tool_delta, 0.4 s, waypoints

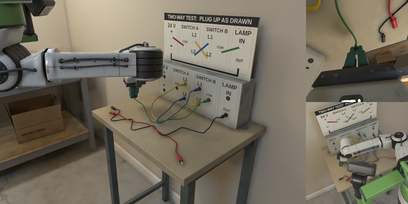R -103 431 1081, -14 94 31, -91 0 -41, 11. Base. Camera 499, -1 40 92, 100 2 0

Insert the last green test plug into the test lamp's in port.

R585427405517500549489
